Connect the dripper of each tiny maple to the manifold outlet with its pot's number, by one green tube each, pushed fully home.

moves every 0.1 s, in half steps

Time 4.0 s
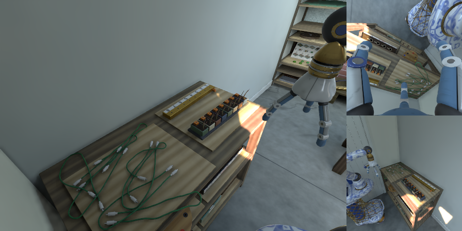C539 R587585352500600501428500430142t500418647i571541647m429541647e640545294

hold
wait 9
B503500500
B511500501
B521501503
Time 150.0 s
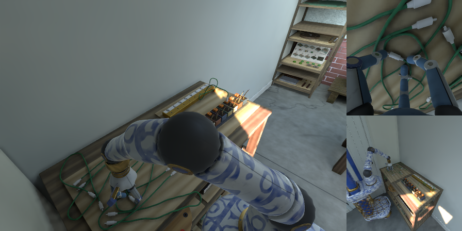C539 R453663342497600502423497564036t500452643i513507647m487507646e506550302

hold
Rt500503505
Rt500503504
Rt500503503
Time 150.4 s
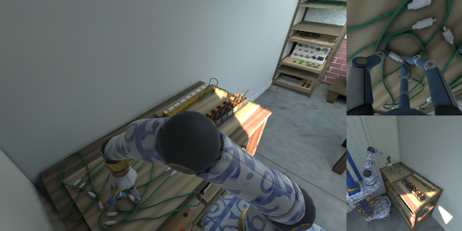C539 R454663342498600501423498564035t500454649i513507647m487508646e506550302

Rt500503501
Rt500502498
Rt500501495
R498508500t500500493
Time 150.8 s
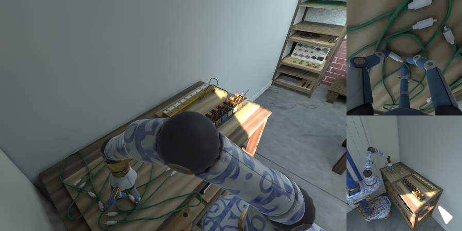C539 R453663342498600501423498564035t500453646i513507647m487508646e506550302

Rt500499494
Rt500500497
Rt500500502i495497500m505498501
Rt500500505i493497500m506497501
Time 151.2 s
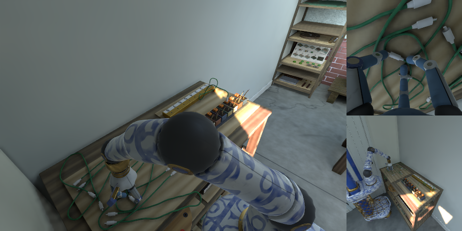C539 R453663342497600502423497564033t500453643i512506647m488506647e506550302

hold
Rt500500505m505498499
Rt500501504
Rt500502503
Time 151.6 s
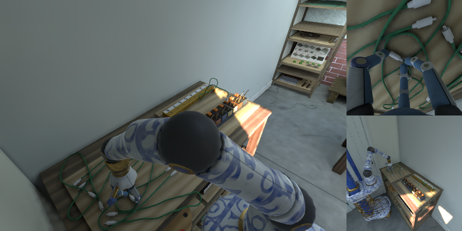C539 R453662342498600502423497564028t500454649i508506647m490505648e506550302

hold
Rt500500499
Rt500500496
Rt500499494
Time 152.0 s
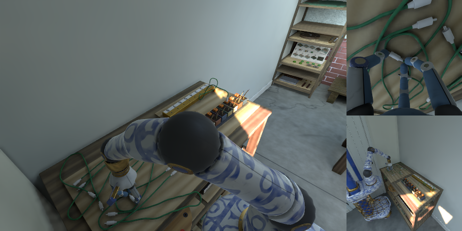C539 R453663342498600501423498564028t500454646i508506648m490505648e506550302

Rt500499494
Ri499498499
Rt500500501
Rt500500504
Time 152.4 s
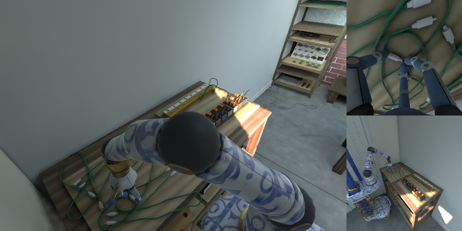C539 R453663342497600502423497564028t500453643i508505647m490504647e506550302

Rt500500504
Rt500501505
Rt500502505
Rt500503504
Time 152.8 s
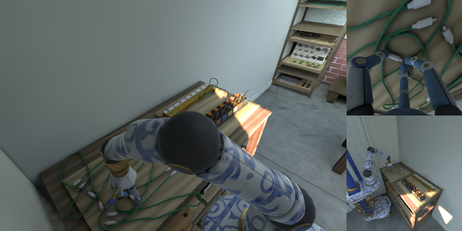C539 R453663342498600501423497564027t500454649i508505647m491504647e506550302

hold
Rt500501499
Rt500499496
Rt500498493
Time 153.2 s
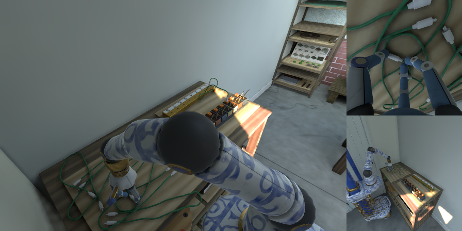C539 R453663342498600501423498564028t500454647i508505647m491504647e506550302

Rt500498493
hold
Rt500499501
Rt500500504
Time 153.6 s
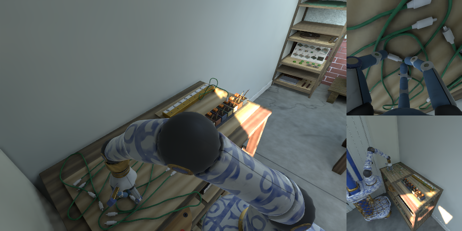C539 R453663342497600502423497564029t500452643i508505647m491504647e506550302

Rt500501505
Rt500502504
Rt500504504
R502496498t500504504
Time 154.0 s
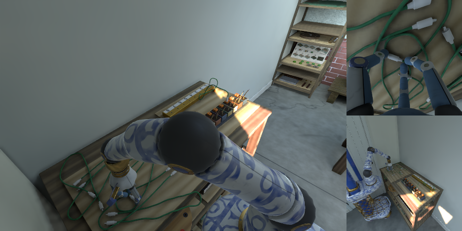C539 R453663342498600501423497564028t500453647i508505647m491504647e506550302

R502486498t500504503
R502482498t500503500
R504482498t500501497
R502488500t500498493
